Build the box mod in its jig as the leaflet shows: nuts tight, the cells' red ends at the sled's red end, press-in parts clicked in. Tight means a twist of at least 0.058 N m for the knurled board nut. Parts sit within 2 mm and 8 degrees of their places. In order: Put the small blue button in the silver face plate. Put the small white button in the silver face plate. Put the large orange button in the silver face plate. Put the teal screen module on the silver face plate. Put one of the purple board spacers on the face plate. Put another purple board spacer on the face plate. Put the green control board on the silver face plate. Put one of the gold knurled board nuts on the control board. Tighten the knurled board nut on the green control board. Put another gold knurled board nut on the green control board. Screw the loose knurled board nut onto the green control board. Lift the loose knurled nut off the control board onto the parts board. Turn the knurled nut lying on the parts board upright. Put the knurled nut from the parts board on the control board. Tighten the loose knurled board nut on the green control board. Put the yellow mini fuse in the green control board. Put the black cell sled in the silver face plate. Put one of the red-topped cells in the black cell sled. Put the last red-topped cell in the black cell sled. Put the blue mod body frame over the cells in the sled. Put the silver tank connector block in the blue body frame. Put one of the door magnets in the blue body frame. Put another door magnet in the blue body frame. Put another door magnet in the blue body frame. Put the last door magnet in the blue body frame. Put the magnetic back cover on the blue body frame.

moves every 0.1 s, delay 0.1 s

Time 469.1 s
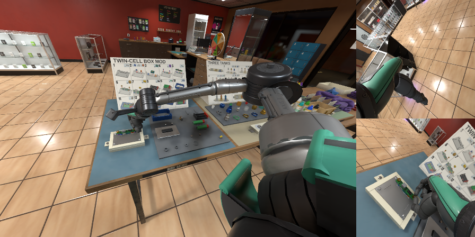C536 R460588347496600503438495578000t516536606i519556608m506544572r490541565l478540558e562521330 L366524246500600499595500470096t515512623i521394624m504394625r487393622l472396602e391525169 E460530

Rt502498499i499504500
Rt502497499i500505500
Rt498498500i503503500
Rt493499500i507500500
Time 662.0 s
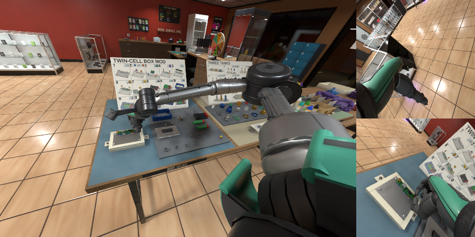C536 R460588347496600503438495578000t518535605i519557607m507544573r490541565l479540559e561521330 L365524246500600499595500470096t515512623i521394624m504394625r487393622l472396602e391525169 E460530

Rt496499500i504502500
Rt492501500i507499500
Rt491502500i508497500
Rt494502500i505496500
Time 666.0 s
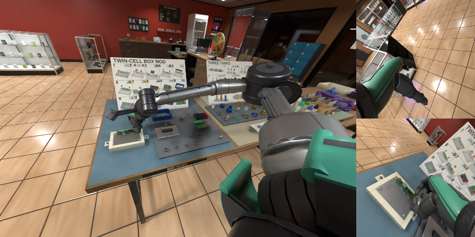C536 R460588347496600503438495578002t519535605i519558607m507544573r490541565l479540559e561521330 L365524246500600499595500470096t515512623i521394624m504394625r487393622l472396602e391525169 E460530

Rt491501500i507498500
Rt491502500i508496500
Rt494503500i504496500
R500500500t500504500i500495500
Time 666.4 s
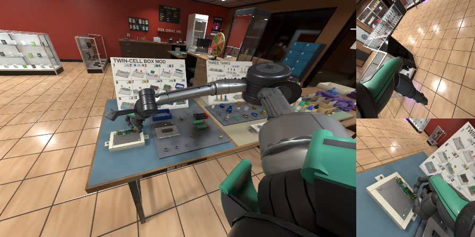C536 R460588347496600503438495578002t510534605i526558607m507544573r490541565l479540559e561521330 L366524246500600499595500470096t515512623i521394624m504394625r487393622l472396602e391525169 E460530

Rt504506499i496494499
Rt505506499i496494498
Rt504504499
Ri497496498
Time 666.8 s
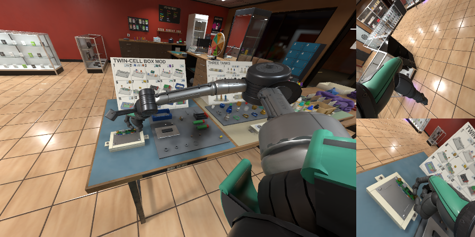C536 R460588347495600504438494578000t510538606i525554608m507544573r490541565l479540559e561521330 L366524246500600499595500470096t515512623i521394624m504394625r487393622l472396602e391525169 E460530

Rt505503499
Rt506503498i497497497
Rt506503498i497496497
Rt506503497i497496497
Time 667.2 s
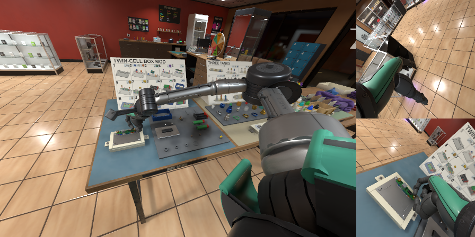C536 R460588347496600504438494578000t512537606i523555609m507544573r490541565l479540559e561521330 L365524246500600499595500470096t515512623i521394624m504394625r487393622l472396602e391525169 E460530

Rt505504498i497496498
hold
Rt504505498
Rt502499500i500502500
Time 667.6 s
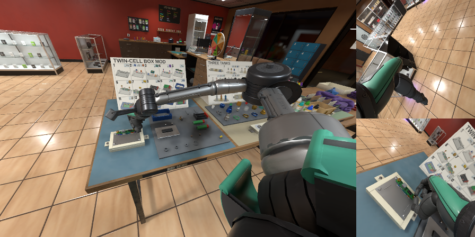C536 R460588347496600503438494578000t516536606i519555608m507544573r490541565l479540559e561521330 L366524246500600499595500470096t515512623i521394624m504394625r487393622l472396602e391525169 E460530

Rt502497499i499505499
Ri500505500
Rt497498500i503503500
Rt493500500i507499500
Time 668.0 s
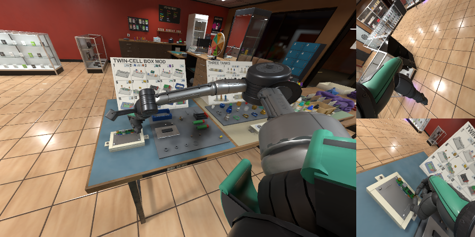C536 R460589347496600503438495578003t518534605i518559607m507544573r490541565l479540559e561522330 L365524246500600499595500470096t515512623i521394624m504394625r487393622l472396602e391525169 E460530

Rt490502501i508497500
Ri506496500
Rt498504500i502495500
Rt503505499i498493499
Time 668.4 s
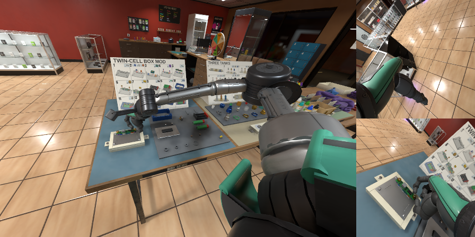C536 R460589347496600504438494578002t509535606i527558608m507544573r490541565l479540559e561521330 L366524246500600499595500470096t515512623i521394624m504394625r487393622l472396602e391525169 E460530

Rt505507498i495492497
Rt504504499i495494498
Rt503502499
Rt504502499i497497498
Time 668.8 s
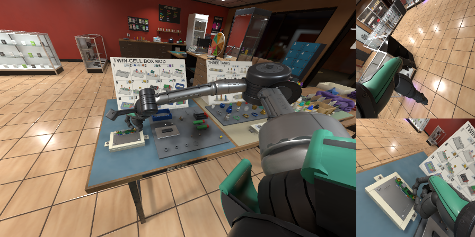C536 R460589347496600504438495578000t511540605i525553608m507544573r490541565l479540559e561521330 L365524246500600499595500470096t515512623i521394624m504394625r487393622l472396602e391525169 E460530

Rt505502499
Rt506502499i498497498
Ri498497497
Rt506502498i497497497
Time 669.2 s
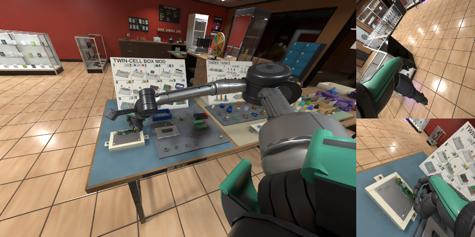C536 R460588347496600504438494578000t512538606i522554608m507544573r490541565l479540559e561521330 L366524246500600499595500470096t515512623i521394624m504394625r487393622l472396602e391525169 E460530

Rt507502498i498497498
hold
Rt504498500i500501500
Rt502497500i499504500
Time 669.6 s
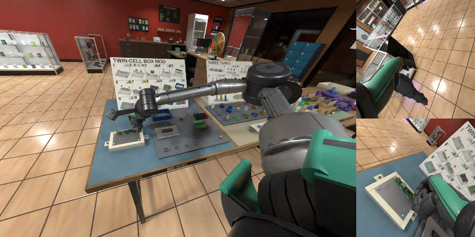C536 R460590350496600504438494579000t516536606i519555608m507544573r490541565l479540559e561523332 L365526249500600499595500470096t515512623i521394624m504394625r487393622l472396602e390527172 E460530

Ri499505500
Rt498498500i501503500
Rt494499500i505501500
Rt491501500i508498500
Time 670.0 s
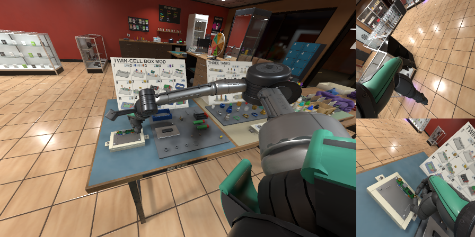C536 R460589347496600503438495578003t518534606i518560608m507544573r490541565l479540559e561521330 L365524246500600499595500470096t515512623i521394624m504394625r487393622l472396602e391525169 E460530

Rt492502500i508497500
Rt496503500i504496500
Rt501505499i499494498
Rt505506499i496492498
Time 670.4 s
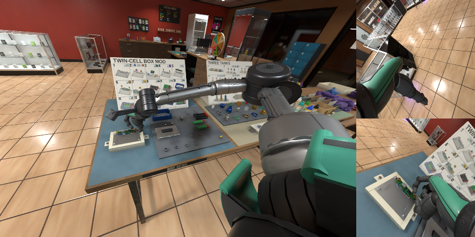C536 R460589347496600504438494578001t508535606i528558608m507544573r490541565l479540559e561521330 L366524246500600499595500470096t515512623i521394624m504394625r487393622l472396602e391525169 E460530

Rt505505499i495493498
hold
Rt504502499i497497498
Rt505502499
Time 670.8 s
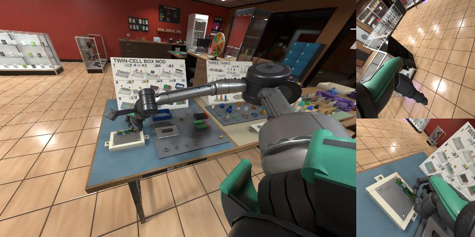C536 R460588347496600504438494578000t510539606i524554608m507544573r490541565l479540559e561521330 L366524246500600499595500470096t515512623i521394624m504394625r487393622l472396602e391525169 E460530

Rt506502498i498497497
Rt506502498i497497498
Rt507503498
Ri498496498
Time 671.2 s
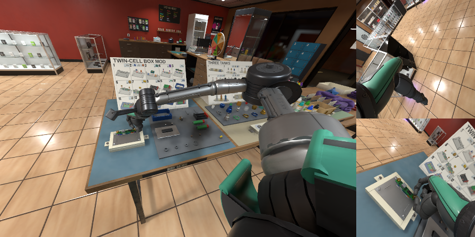C536 R460588347496600504438494578000t513537606i521555608m507544573r490541565l479540559e561521330 L366524246500600499595500470096t515512623i521394624m504394625r487393622l472396602e391525169 E460530

Rt506504498
Rt503499500i499500500
Rt503498499i499503500
Rt502497499i499505500
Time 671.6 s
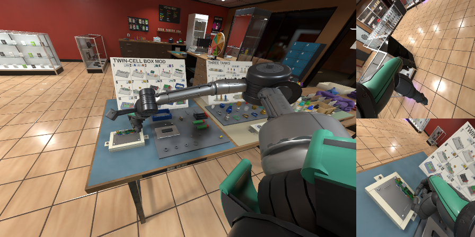C536 R460590350496600504438494579000t516536606i519555608m507544573r490541565l479540559e561523332 L365526249500600499595500470096t515512623i521394624m504394625r487393622l472396602e390527172 E460530

Rt500498500i500504500
Rt496499500i504502500
Rt492500501i507499500
Rt491501500i509497499
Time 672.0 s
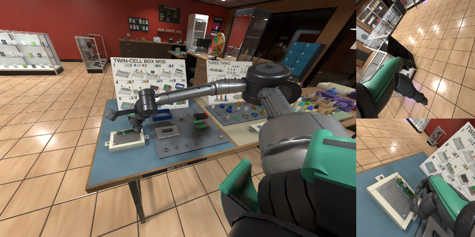C536 R460589347496600503438495578004t517534605i519560608m507544573r490541565l479540559e561521330 L366524246500600499595500470096t515512623i521394624m504394625r487393622l472396602e391525169 E460530

Rt494502500i505496499
Rt499504499i501495499
Rt503506499i496493499
Rt504507499i495492498
